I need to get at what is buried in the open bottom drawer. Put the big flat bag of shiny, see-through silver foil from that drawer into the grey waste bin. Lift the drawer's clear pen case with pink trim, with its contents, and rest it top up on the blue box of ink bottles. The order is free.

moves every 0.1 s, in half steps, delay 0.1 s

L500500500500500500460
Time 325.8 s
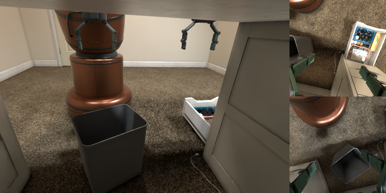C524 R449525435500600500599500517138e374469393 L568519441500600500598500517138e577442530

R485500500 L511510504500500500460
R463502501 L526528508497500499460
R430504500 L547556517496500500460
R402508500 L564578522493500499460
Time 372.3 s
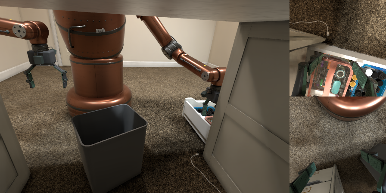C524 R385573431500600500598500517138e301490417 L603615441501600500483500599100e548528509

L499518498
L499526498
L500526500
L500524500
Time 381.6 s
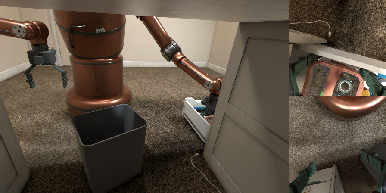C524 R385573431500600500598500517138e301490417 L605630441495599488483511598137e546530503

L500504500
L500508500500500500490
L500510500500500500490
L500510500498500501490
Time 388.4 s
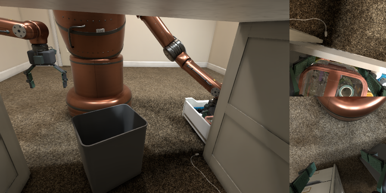C524 R385573431500600500598500517138e301490417 L606635441489599498483500599135e548527486

hold
hold
hold
hold
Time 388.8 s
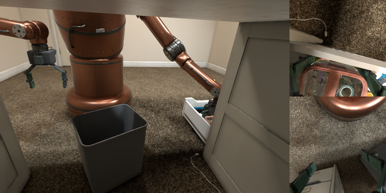C524 R385573431500600500598500517138e301490417 L606635441489599498483500599135e548527486

hold
L498502501500500500500
L496500500500502500500
L496498500497504499500
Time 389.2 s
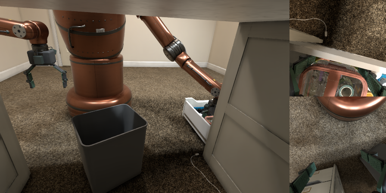C524 R385573431500600500598500517138e301490417 L606635440489599498483500599135e548527486

L496494500493504499500
L496492500489502496500
L496490500487502495490
L497486499488502492500
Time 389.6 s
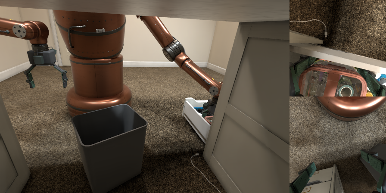C524 R385573431500600501598500517138e301490417 L605635441489599496485502599133e548528491

L500482500488500492500
L503476501492500491500
L503474501494498492500
L502480499
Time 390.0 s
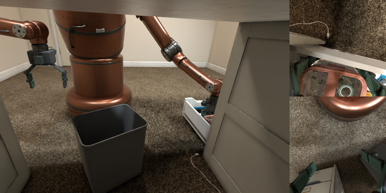C524 R385573431500600501598500517138e301490417 L605632441493599489485510598132e546530500

L500488500
hold
L501496502
hold
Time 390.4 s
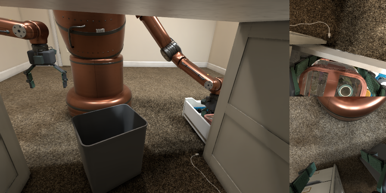C524 R385573431500600500598500517138e301490417 L605630441495599488485511598132e546530503

L503496501503500497500
hold
hold
L500498500
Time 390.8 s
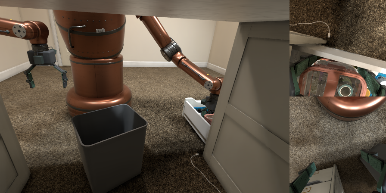C524 R385573431500600500598500517138e301490417 L605630441495599488485511598132e546530503

L500496500500502496500
L500490500
L500480500500504496500
L500470500
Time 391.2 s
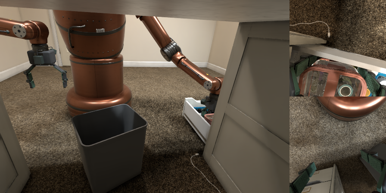C524 R385573431500600500598500517138e301490417 L605630441496599489486511598132e546530503

L501462502e511490526
L500456504
L499456507
L499460507
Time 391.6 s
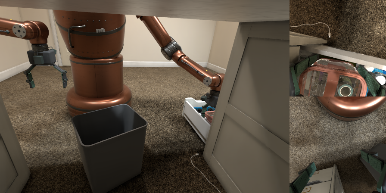C524 R385573431500600500598500517138e301490417 L605624441496599489487511599132e547529507

L498470514502500499500
L496480521504498498500
L492490536
L490496552504498500500
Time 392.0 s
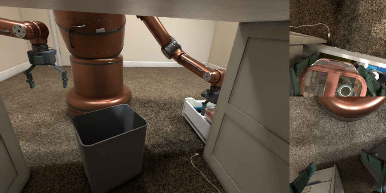C524 R385573431500600501598500517138e301490417 L604619444496599490487510599132e547528512

L488500567504498500500
L486502578506496499500
L484502583506496499500
L484502588
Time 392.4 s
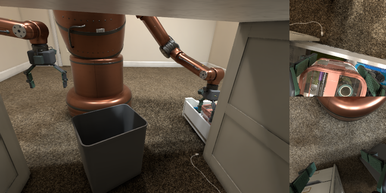C524 R385573431500600501598500517138e301490417 L602619454496600492485508599132e545528520

L484502588504498500500
L482502589
L484500583502496499500
L484500579
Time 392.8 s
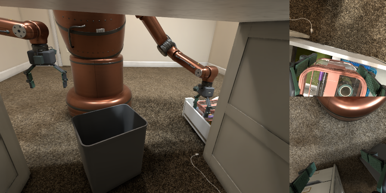C524 R385573431500600501598500517138e301490417 L600620467495600493484506598132e542527532

L487500565
L490500552502498499500
L494500536
L495500524
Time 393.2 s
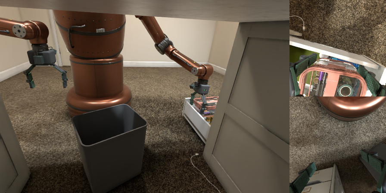C524 R385573431500600500598500517138e301490417 L597620480495600494482505598132e538526541

L499498512
hold
L501498502
hold
